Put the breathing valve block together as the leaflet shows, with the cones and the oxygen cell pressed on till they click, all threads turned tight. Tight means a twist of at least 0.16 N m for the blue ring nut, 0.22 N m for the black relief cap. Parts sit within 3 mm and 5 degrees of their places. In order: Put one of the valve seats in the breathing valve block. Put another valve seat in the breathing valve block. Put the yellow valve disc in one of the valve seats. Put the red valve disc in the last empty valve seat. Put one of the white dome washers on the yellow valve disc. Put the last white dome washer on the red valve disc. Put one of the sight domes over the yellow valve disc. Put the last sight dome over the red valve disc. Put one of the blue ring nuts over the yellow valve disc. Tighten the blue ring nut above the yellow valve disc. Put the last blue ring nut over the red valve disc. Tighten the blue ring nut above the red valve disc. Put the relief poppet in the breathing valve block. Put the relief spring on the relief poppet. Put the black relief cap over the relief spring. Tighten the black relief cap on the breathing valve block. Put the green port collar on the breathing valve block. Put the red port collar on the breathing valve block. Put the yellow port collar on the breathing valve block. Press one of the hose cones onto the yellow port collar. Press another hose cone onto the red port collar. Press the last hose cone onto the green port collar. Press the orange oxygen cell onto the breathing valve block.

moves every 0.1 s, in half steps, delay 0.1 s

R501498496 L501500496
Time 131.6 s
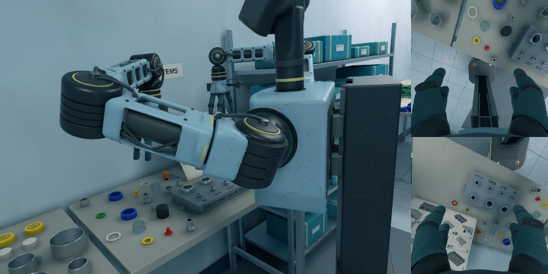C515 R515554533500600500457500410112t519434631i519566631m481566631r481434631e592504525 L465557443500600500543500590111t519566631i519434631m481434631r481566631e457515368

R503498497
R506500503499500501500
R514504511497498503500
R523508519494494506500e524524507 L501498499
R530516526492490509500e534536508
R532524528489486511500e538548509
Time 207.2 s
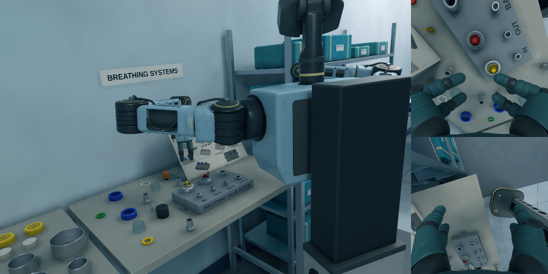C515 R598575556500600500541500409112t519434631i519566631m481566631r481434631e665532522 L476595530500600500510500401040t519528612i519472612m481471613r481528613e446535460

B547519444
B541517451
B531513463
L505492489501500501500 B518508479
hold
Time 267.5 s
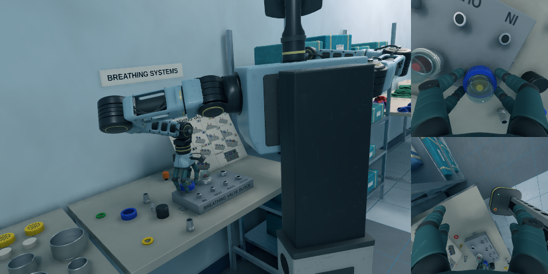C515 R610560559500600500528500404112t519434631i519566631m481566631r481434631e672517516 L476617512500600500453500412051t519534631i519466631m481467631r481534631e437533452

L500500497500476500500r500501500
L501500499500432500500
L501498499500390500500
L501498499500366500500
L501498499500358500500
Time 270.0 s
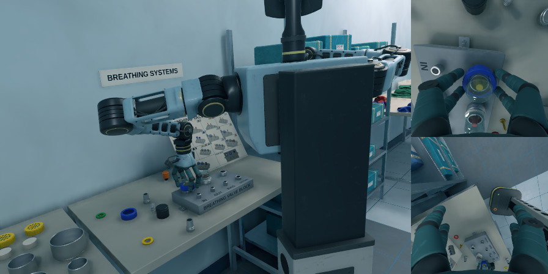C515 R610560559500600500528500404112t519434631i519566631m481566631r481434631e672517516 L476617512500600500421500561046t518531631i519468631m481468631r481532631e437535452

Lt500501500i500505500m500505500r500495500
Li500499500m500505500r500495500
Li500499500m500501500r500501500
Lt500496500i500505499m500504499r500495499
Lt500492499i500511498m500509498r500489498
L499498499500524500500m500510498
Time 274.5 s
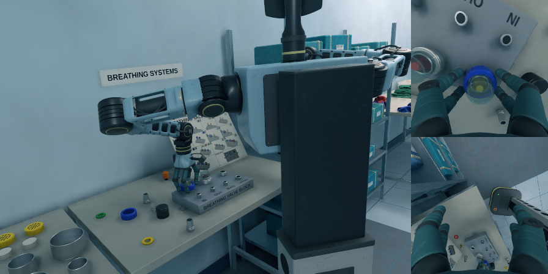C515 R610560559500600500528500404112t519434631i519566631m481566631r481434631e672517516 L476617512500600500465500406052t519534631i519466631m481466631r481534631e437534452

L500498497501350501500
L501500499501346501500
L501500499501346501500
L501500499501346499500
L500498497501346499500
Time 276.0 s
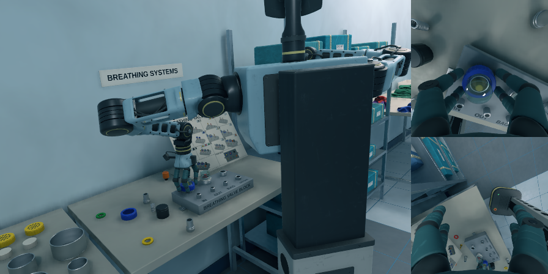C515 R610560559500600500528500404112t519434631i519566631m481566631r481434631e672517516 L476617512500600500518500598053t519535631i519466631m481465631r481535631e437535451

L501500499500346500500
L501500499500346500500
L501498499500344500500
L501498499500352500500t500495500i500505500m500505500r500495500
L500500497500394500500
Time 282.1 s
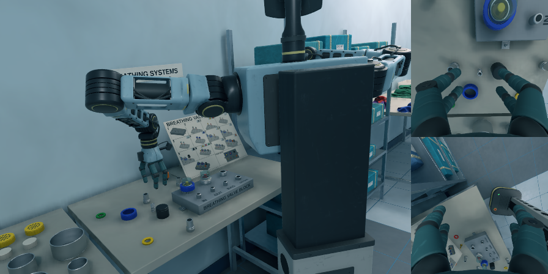C515 R610560559500600500528500404112t519434631i519566631m481566631r481434631e672518516 L443607497501600500575499434062t519539631i519461631m481461631r481539631e441514430

L386550445500406503500
L399546452500426503500
L422536463500450503500e497514500
L452522475501472501500e499510499
hold
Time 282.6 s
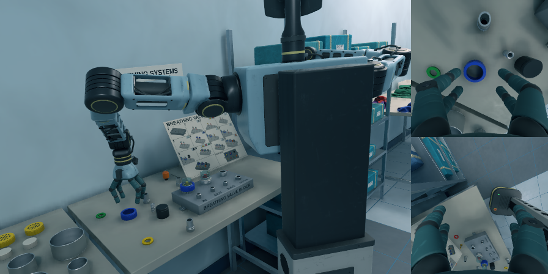C515 R609560559500600500528500404112t519434631i519566631m481566631r481434631e672518516 L423616488500600500598499479062t519539631i519461631m481461631r481539631e441515430

hold
hold
hold
L501512501499500501500
L499528504
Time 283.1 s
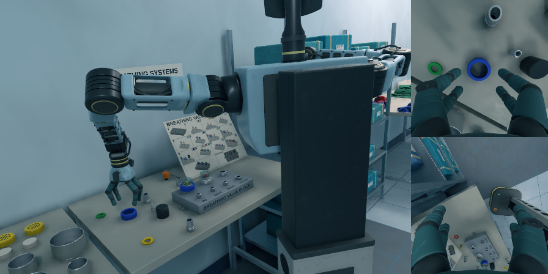C515 R610560559500600500528500404112t519434631i519566631m481566631r481434631e672518516 L422617488500600500598500481062t519539631i519461631m481461631r481539631e441515430

L497548503
L499558501
L501556499
L503548497
L503530497
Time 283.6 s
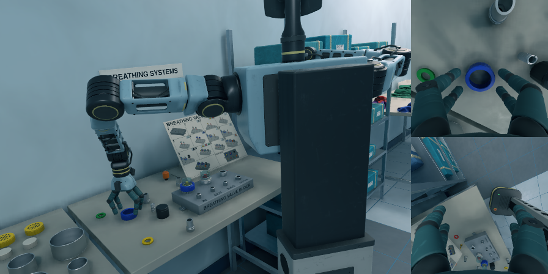C515 R609560559500600500528500404112t519434631i519566631m481566631r481434631e672518516 L421628488500600499598500481062t519539631i519461631m481461631r481539631e439520435

hold
hold
Lt500495500i500505500m500505500r500495500
hold
Lt500495500i500505500m500505500
Lt500495500i500505500m500505500r500495500
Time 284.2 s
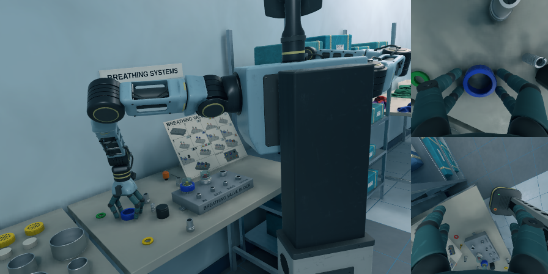C515 R610560559500600500528500404112t519434631i519566631m481566631r481434631e672518516 L422630488500600500598500481054t519535631i519464631m481465631r481536631e439521436

Lt500495500i500505500m500505500r500495500
Lt500495500i500505500m500505500r500495500
Lt500495500i500505500m500505500r500495500
Lt500500501i500505500m500505500r500495500
Lt500501500i500500499m500500499r500494500
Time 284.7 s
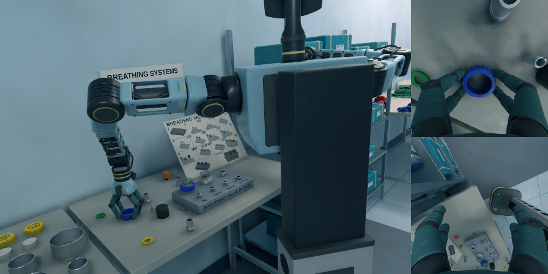C515 R610560559500600500528500404112t519434631i519566631m481566631r481434631e672518516 L422630488500600500598500481044t519530631i519469631m481470631r481530631e439521436

Lt500497499i500504499m500504499r500496499
Lt500492498i500509498m500509498r500491498
Li500512498m500512498r500489497
hold
hold
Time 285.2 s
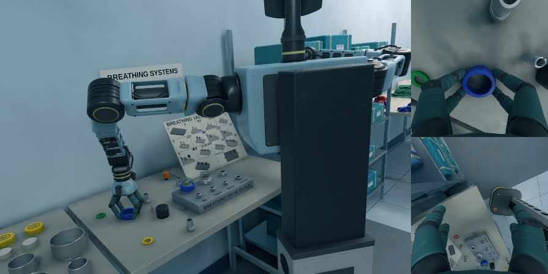C515 R610560559500600500528500404112t519434631i519566631m481566631r481434631e672518516 L422630488500600500598500481041t519529631i519471631m481471631r481528631e439521436

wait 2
L503482500500498500500
L509462503500492500500
L531438516500470500500
L558424529500446500500
L584424543500420500500
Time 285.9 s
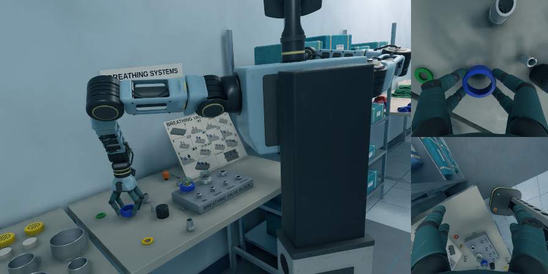C515 R609560559500600500528500404112t519434631i519566631m481566631r481434631e672518516 L424623490500600500600500490041t519529631i519471631m481471631r481528631e440518433

L598432551500404500500
L606444555500392500500
L607450556500384500500
L604456554500380500500
L603460552503378500500
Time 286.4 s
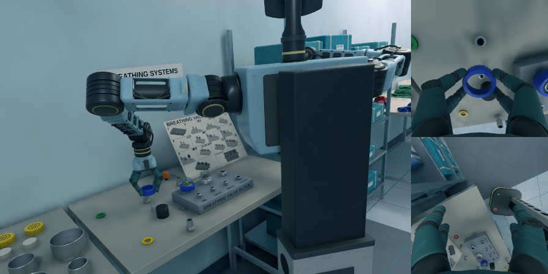C515 R610560559500600500528500404112t519434631i519566631m481566631r481434631e672518516 L444610501499600499581501559041t519529631i519471631m481471631r481528631e439518435

L601464551503378500500
L600464552503378500500
L603466552501378499500
L606466555500380500500
L610468556501382499500
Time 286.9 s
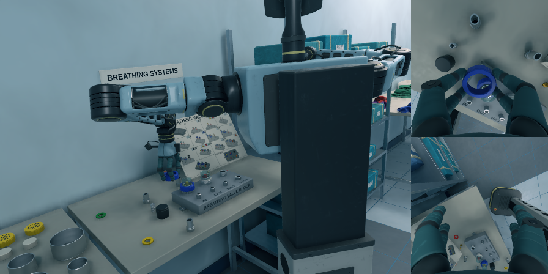C515 R610560559500600500528500404112t519434631i519566631m481566631r481434631e672517516 L466603512499600500507500600041t519529631i519471631m481471631r481528631e437527446

L613472559500386500500e506560606
L614480560501394499500e517560614
L611492558500406500500e526556617
L587508545501430499500
L557520527501454499500
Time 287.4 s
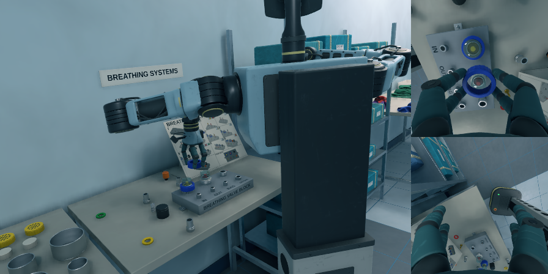C515 R610560559500600500528500404112t519434631i519566631m481566631r481434631e672518516 L489598525499600499436500576041t519529631i519471631m481471631r481528631e440540468

L528518511501476499500
L510510501
hold
hold
hold
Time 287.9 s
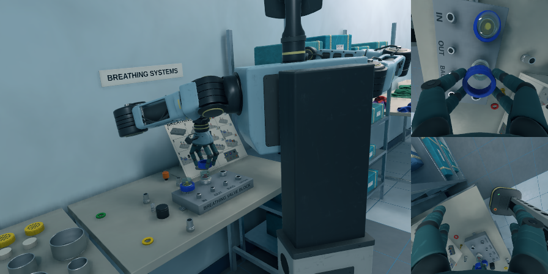C515 R610560559500600500528500404112t519434631i519566631m481566631r481434631e672518516 L494601527500600500425500566041t519529631i519471631m481471631r481528631e442542472

hold
hold
L500500497
L499500496
hold
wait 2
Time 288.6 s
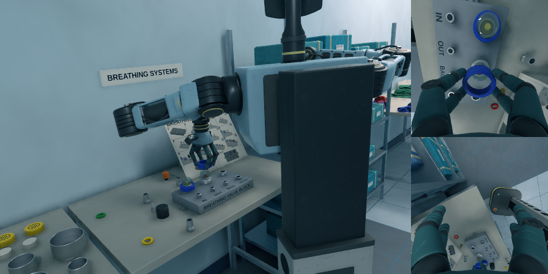C515 R610560559500600500528500404112t519434631i519566631m481566631r481434631e672518516 L494601527500600500425500566041t519529631i519471631m481471631r481528631e442542471

L497512500
L496524501
L497534500
L499534499
L500536497
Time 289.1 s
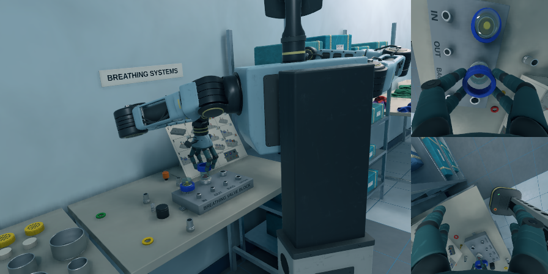C515 R610560559500600500528500404112t519434631i519566631m481566631r481434631e672518516 L493606527500600499425500566041t519529631i519471631m481471631r481528631e442543471

L500536497
L500536497
L500534497
L500530497
L501522499
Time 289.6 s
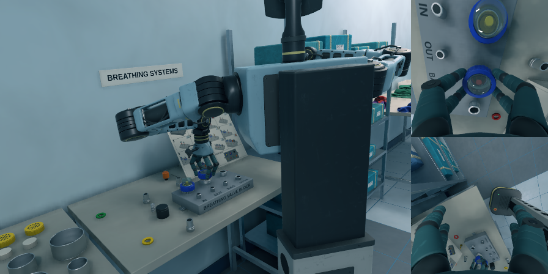C515 R610560559500600500528500404112t519434631i519566631m481566631r481434631e672518516 L493614527500600499425500566041t519529631i519471631m481471631r481528631e443546471

L501516499
L501510499
L500506497
hold
hold
L499500499500548500500
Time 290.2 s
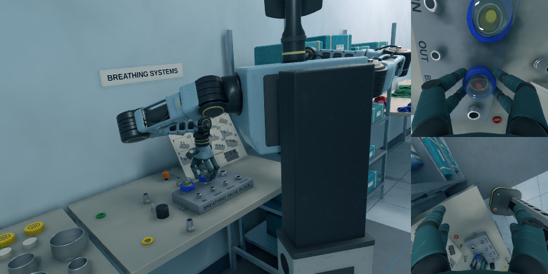C515 R610560559500600500528500404112t519434631i519566631m481566631r481434631e672518516 L493616527500600500425500566041t519528631i519471631m481471631r481529631e443547471

L499500499500580500500
L499500499500538500500
L500500497501460501500
L503500500500412503500
L504500501499410504500
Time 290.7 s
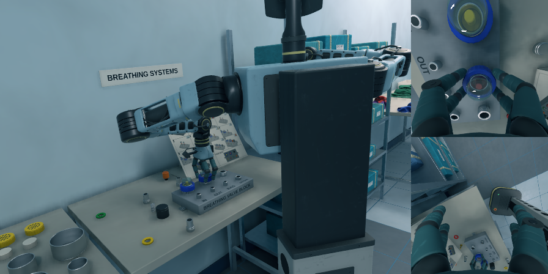C515 R610560559500600500528500404112t519434631i519566631m481566631r481434631e672518516 L493616527500600500433500574041t519528631i519471631m481471631r481529631e443547471

L500500503499430501500
L497500503499446499500
L494500500500456497500
L494500497501460496500
L494500494504460499500
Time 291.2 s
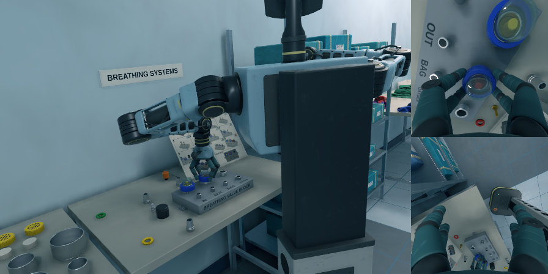C515 R610560559500600500528500404112t519434631i519566631m481566631r481434631e672518516 L493616528500600498407501536041t519528631i519471631m481471631r481528631e444548471

L497500492506460500500
L500500492504460501500r501491499
L504500493503462503500e500498503
L506500494500462503500
L506500497499462504500
